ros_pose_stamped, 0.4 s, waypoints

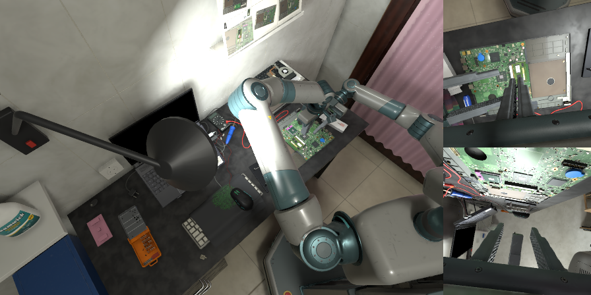R 585 -7 115, -47 84 -27, -87 -49 -1, 56. L 558 31 136, -1 0 -100, -45 89 0, 4. Base. Camera 24 460 1131, 47 -4 -88, -19 -98 -5
right_pose: {position: {x: 0.5848, y: -0.0066, z: 0.1153}, orientation: {x: -0.690, y: 0.402, z: 0.518, w: 0.309}}
right_gripper: {position: 0.0563}
left_pose: {position: {x: 0.5577, y: 0.0308, z: 0.1357}, orientation: {x: 0.233, y: -0.972, z: -0.001, w: 0.004}}
left_gripper: {position: 0.0037}
base: {forward: 0.0000, left: 0.0000, turn_left: 0.000}

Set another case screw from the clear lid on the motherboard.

right_pose: {position: {x: 0.6318, y: -0.0939, z: 0.1305}, orientation: {x: -0.778, y: 0.455, z: 0.373, w: 0.222}}
left_pose: {position: {x: 0.4825, y: 0.0194, z: 0.0820}, orientation: {x: 0.233, y: -0.973, z: -0.002, w: 0.004}}
left_gripper: {position: 0.0043}
